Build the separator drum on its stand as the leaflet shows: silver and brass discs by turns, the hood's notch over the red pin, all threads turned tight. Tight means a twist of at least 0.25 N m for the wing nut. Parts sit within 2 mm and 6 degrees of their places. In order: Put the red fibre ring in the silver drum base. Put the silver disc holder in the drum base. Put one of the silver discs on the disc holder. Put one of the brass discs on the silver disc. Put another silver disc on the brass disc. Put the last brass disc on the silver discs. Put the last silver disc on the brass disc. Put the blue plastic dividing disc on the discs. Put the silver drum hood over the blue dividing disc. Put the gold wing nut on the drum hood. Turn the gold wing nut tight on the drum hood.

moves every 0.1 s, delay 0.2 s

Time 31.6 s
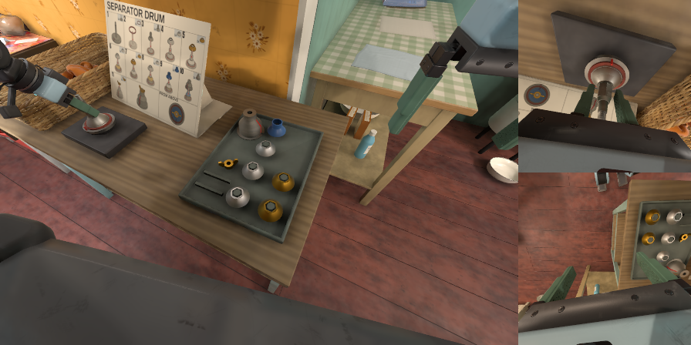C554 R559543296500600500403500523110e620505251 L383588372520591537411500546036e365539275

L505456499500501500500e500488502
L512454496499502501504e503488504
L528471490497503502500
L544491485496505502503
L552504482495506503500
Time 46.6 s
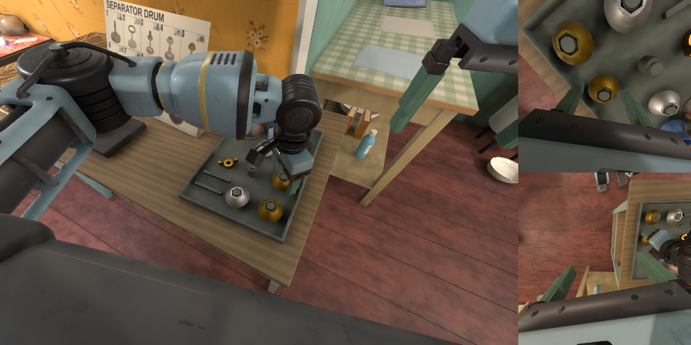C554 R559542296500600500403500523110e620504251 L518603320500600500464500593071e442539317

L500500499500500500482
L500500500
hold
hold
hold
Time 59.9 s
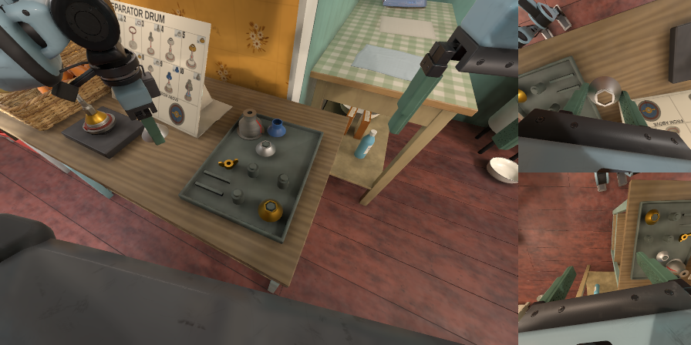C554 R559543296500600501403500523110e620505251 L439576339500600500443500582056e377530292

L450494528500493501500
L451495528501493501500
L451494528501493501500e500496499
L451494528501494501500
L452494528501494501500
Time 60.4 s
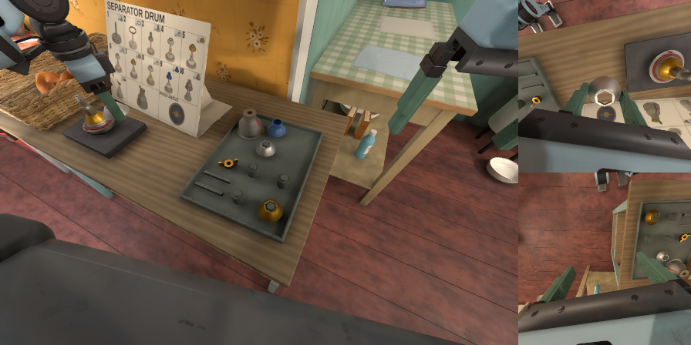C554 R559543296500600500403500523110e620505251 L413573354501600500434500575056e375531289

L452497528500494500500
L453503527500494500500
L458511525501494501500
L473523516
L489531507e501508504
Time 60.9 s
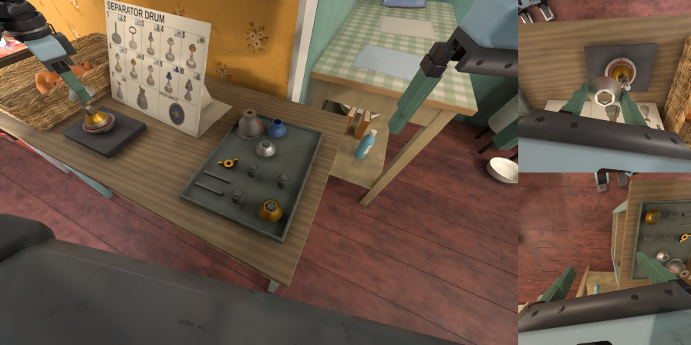C554 R559543296500600501403500523110e620505251 L387572369501600500426501567056e380531294

L499530502500500501500e499508499
L501522501e500506501
L501512501
hold
L501501500
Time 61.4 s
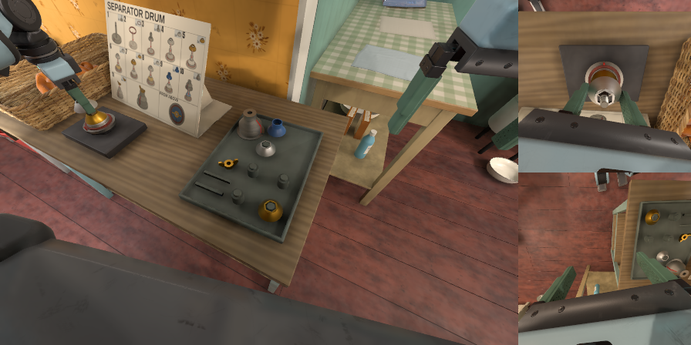C554 R559543297500600501403500523110e620505251 L382586372500600500424500565056e380535295

hold
hold
hold
L500501500
L500503500
L500505500
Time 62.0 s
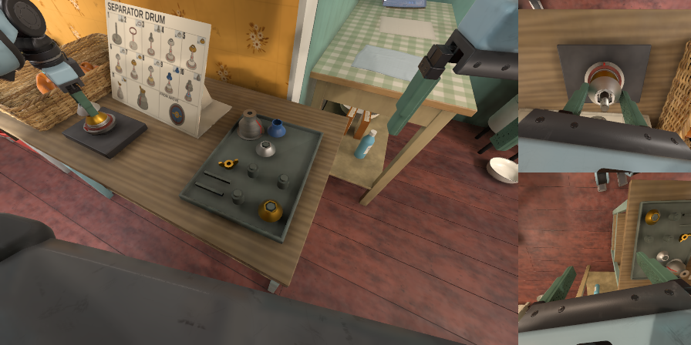C554 R559543297500600500403500523110e620505251 L382587372500600500424500565056e380535295

L501506500
L500506500
L500506500
L500505500
L500505500
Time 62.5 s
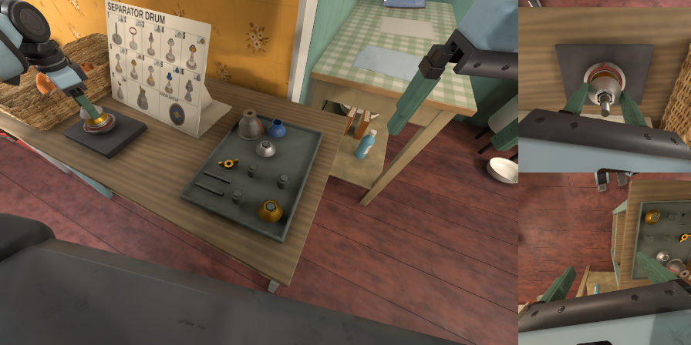C554 R559543297500600500403500523110e620505251 L382590372500600500424500565056e380536295

L500505500
L500506500
L500506500
L500506500
L500504500
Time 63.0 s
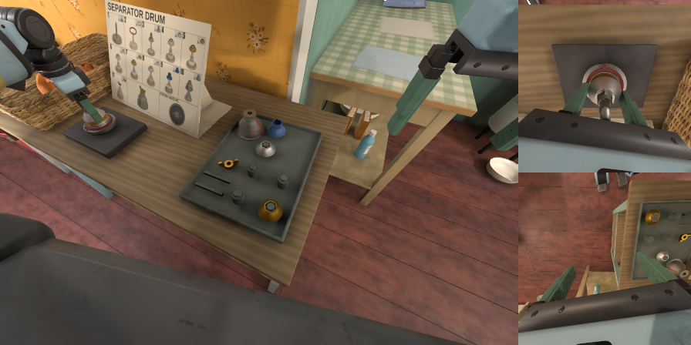C554 R559543297500600500403500523110e620505251 L382593372500600500424500565056e380537295

hold
hold
L500501500500501500512
hold
L500501500
hold
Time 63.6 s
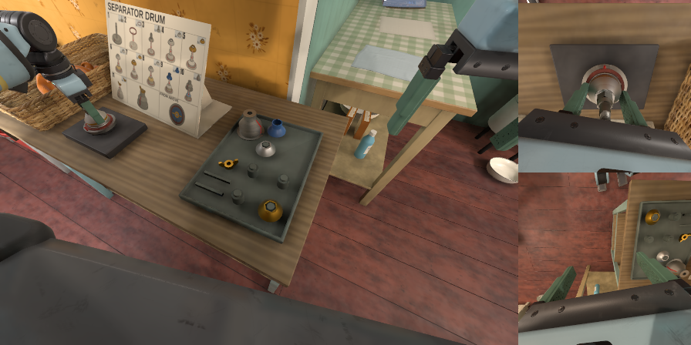C554 R559543297500600500403500523110e620505251 L382594372500600500425500566067e380538295

L500492500
L500477500
L500461500
L501450500
L511454495
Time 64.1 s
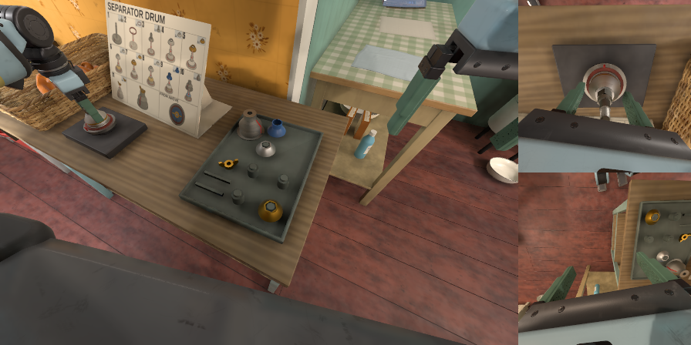C554 R559543297500600500403500523110e620505251 L382587372500600500425500566068e380535295

L527470486500502500500e493487491
L539487478500504500500
L546498474500505500500
L549504473499506500500
L549506473499506499500
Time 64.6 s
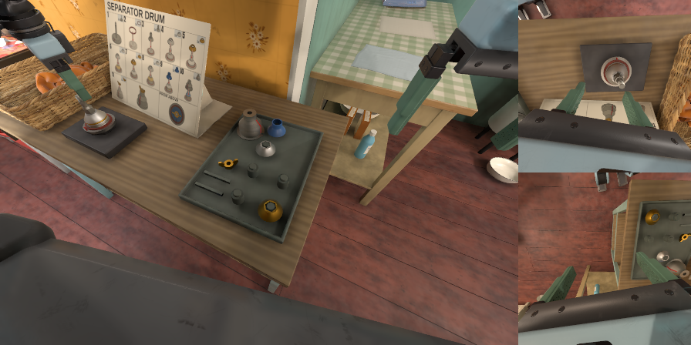C554 R559543297500600500403500523110e620505251 L395570365500600501428499569068e376530291

L550506473499505499500e498499497
L550506472499505499500
L551506472499505499500
L550506473500505499500
L550506473500506499500
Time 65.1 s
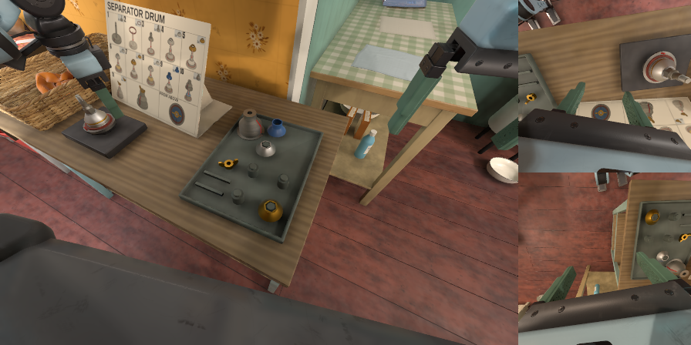C554 R559543297500600500403500523110e620505251 L421573350500600501435499576068e376530290

L550506473499506500500e513497513
L550506473499505500500e516494515
L550505473499505499500
L549505473500506499500
L549505474500506499500
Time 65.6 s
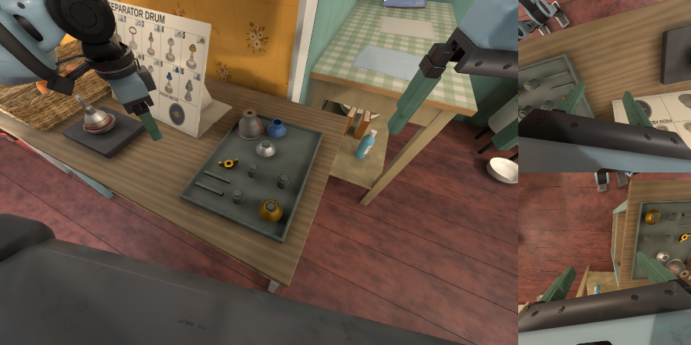C554 R559543296500600500403500523110e620505251 L447576335499600500443499582068e383529297

L549505473499505500500e530494521
L550505473499505500500
L549505473500505500500
L549505473500505499500
L549505473500505499500e543497518
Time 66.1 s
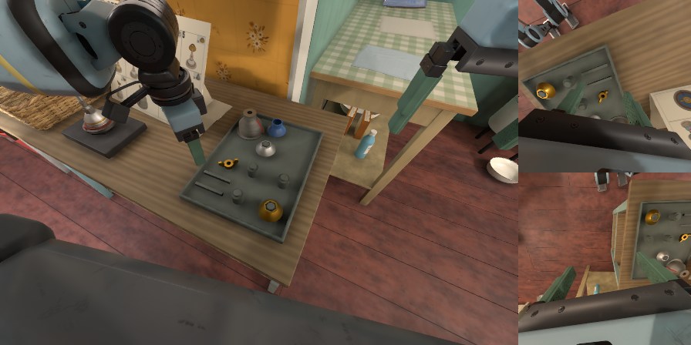C554 R559543296500600500403500523110e620505251 L473578321499600500451500587068e400527308

L549505473500506499500e548496516
L548507473500506500500e549498514
L545510475500505500500e549500510
L537517480500504499500e540504507
L527525486500503499500
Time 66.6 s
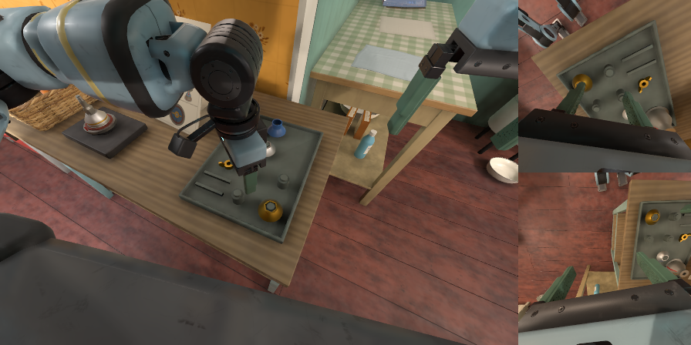C554 R559544297500600500403500523110e620505251 L499582306499600501460499592068e426526316

L515527492
L506526496
L502518499
hold
L500502500
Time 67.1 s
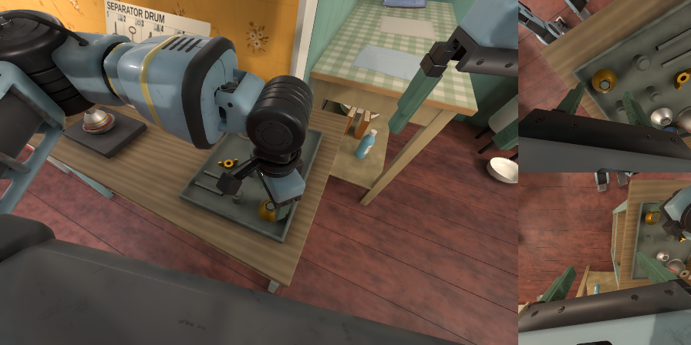C554 R559543296500600500403500523110e620505251 L509594300500600500463500593068e435532317

hold
hold
hold
L500509501
L499519501
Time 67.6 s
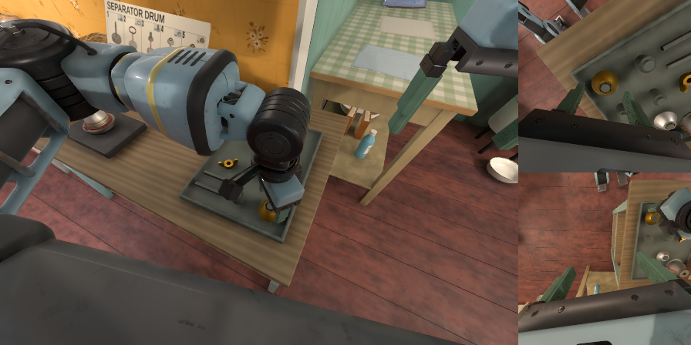C554 R559543296500600500403500523110e620505251 L509595300500600501463500593068e435532317

L499522501
L500519500
L500511500
hold
L500500500
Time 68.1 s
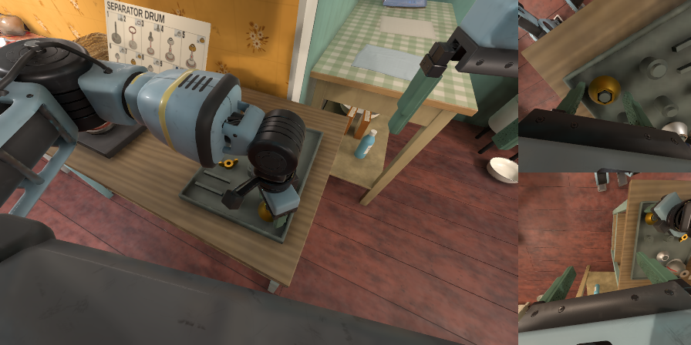C554 R559543296500600500403500523110e620505251 L509604300500600500463500593068e435538317

L500500500500501500484
hold
hold
hold
hold
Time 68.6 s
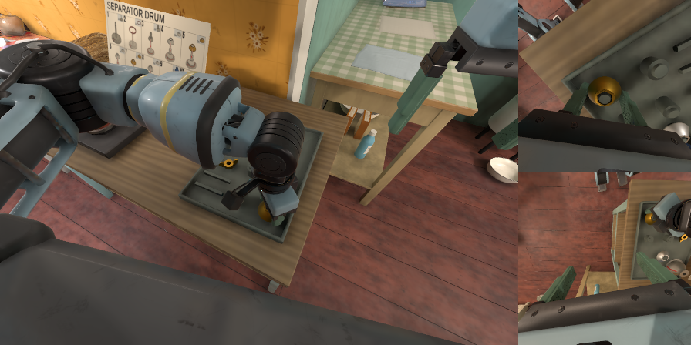C554 R559543296500600500403500523110e620505251 L509604300500600500464500593056e435538318

L500500500500500500494
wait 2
L500484500
L499468500e497480499
L494456503500499500500e490473498
L486453508499498500500e482474496
L472461516499496500500e468482495
L461475522500495500500e458488491
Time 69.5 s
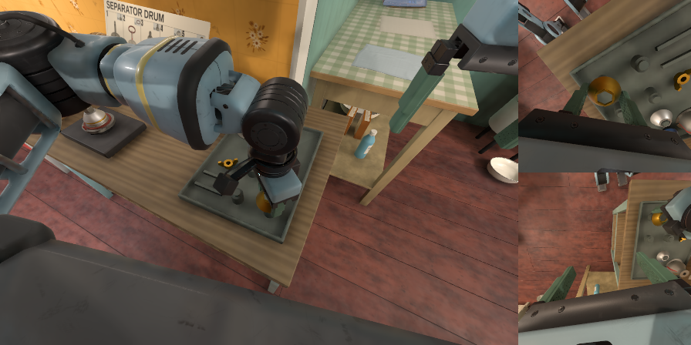C554 R559542296500600500403500523110e620504251 L506587302501600500463500593056e430528316

L453489525500495501500
L451493526500495501500
L451494527500495500500
L451495527500495500500
L451496527500494501500e461501480
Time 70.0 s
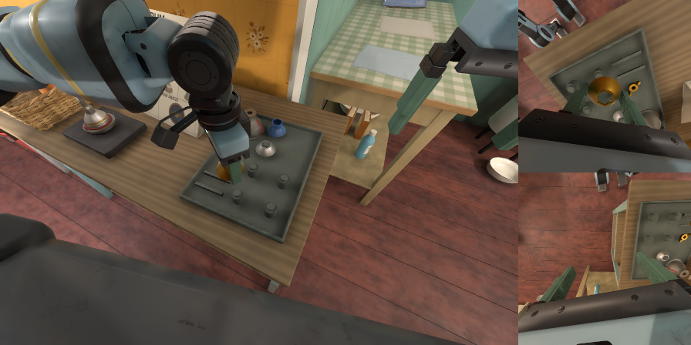C554 R559543296500600500403500523110e620505251 L482580315501600500454500589056e405527310

L451496527500494501500e464501479
L451495527500495501500e468501479
L451494527500495500500
L451495527500494500500
L450496527500494501500
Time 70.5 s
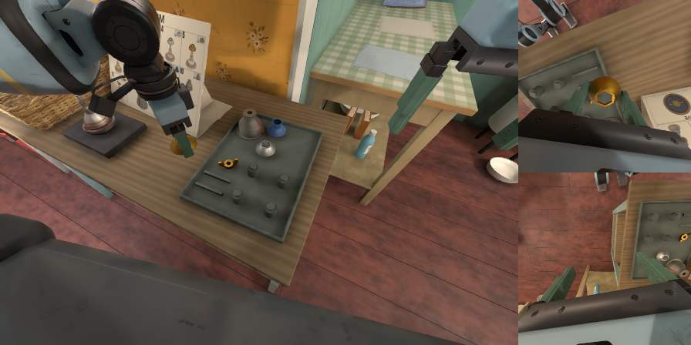C554 R559543297500600501403500523110e620505251 L456577330501600500446500584056e386528299

L451495526501495501500
L452495526501495500500
L452495526500495500500e489500488
L451495527500494501500e492498491
L451495527501494501500e494499493
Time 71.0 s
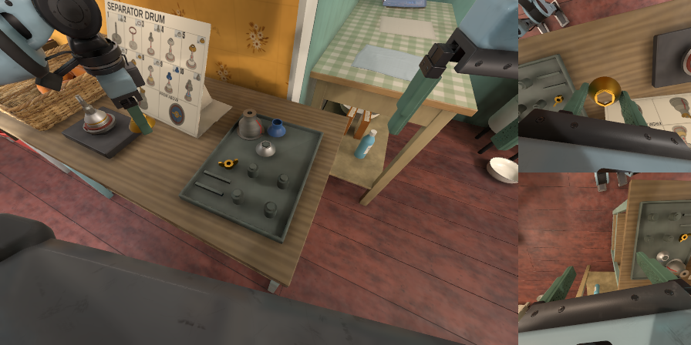C554 R559543297500600501403500523110e620505251 L430575345501600500438501578056e377531291

L451495527501495501500e496499495
L451495526500495501500
L452495526500495500500
L452496527501494500500
L452497527501494501500
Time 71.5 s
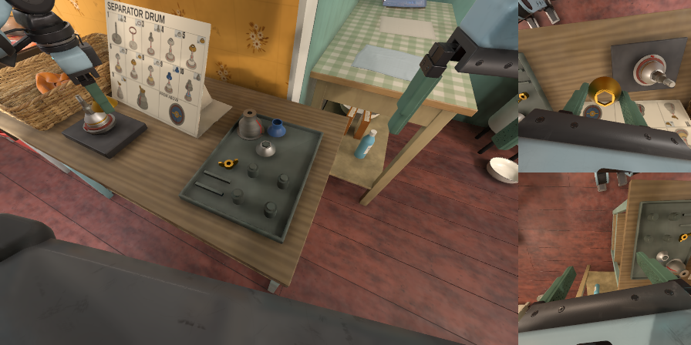C554 R559543297500600501403500523110e620505251 L404572359501600500430501572056e375530289

L454504525500495501500
L460513523500496501500
L475524515501497501500
Re500500500 L490531507e501508502
L498528502
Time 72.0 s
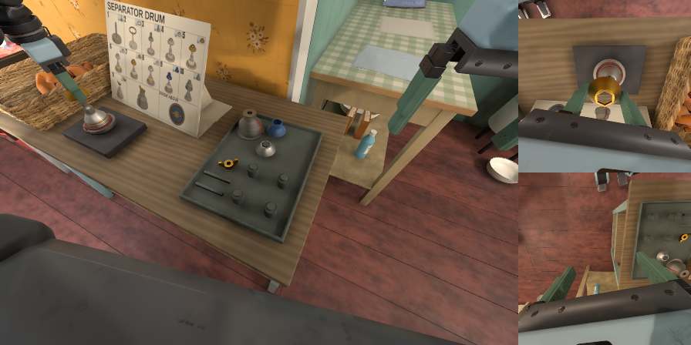C554 R559543297500600500403500523110e620505251 L383577371501600500424501565056e381532295

L501521500
L501512500
hold
L501500501
L501500500
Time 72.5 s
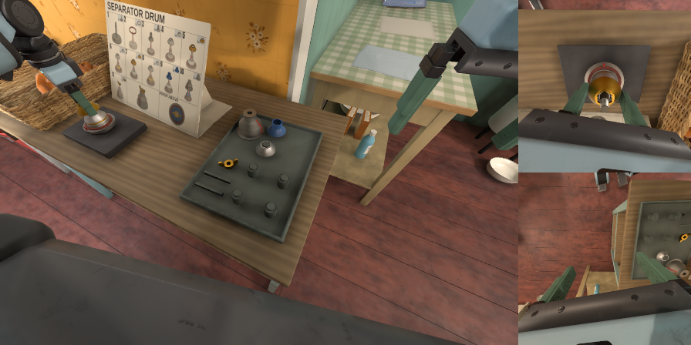C554 R559543297500600500403500523110e620505251 L382586372500600500424500565056e380535295

hold
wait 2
L500501500
L501503500
L501504500500501500500
L500505500
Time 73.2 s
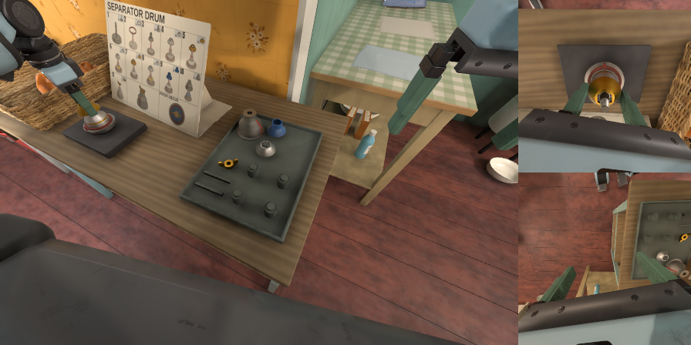C554 R559543297500600500403500523110e620505251 L382587372500600500424500565056e380535295

L500505500
L500505500
L500505500
L500505500
L500505500
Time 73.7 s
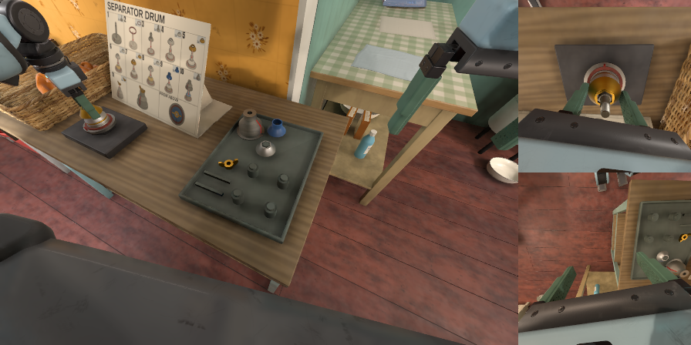C554 R559543297500600500403500523110e620505251 L382590372500600500425500566056e380536295

L500505500
L500505500
L500504500
L500503500
hold
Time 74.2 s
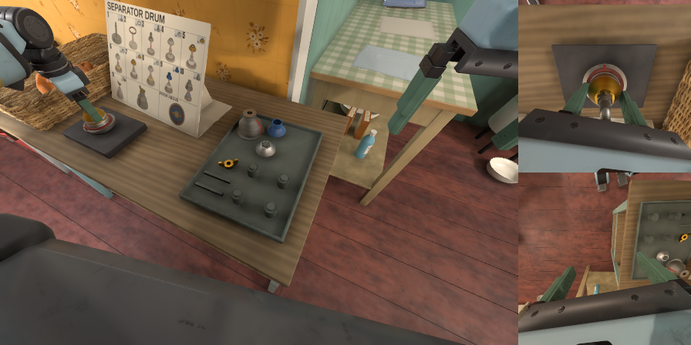C554 R559543297500600500403500523110e620505251 L382592372500600501425500566056e380537295

hold
L500502500500500500512
hold
hold
hold
L500491500
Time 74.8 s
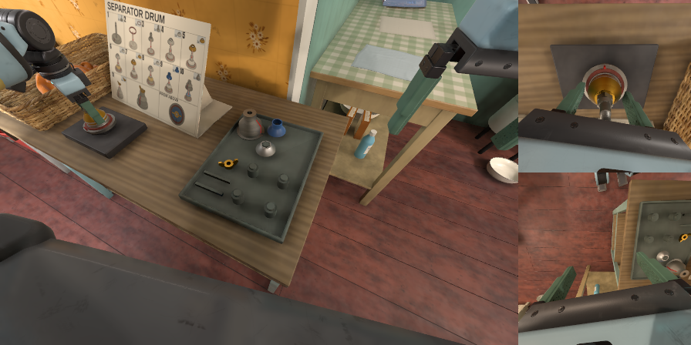C554 R559543297500600500403500523110e620505251 L382593372500600501425500566068e380537295

L500477500
L501463500
L501453500
Re500501500 L511457498499498500500e504481502
L529471495499496500500
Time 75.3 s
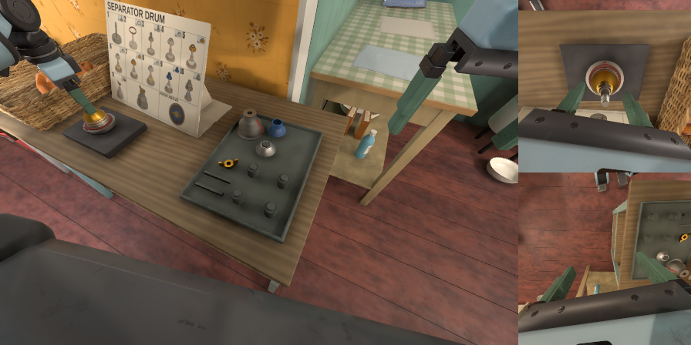C554 R559543297500600500403500523110e620505251 L383579372500600501425500566068e380533295

L543487493500495500500
L550498492500494500500
L553504491500493500500
L554506491500493500500e506498505
L553506491500493499500
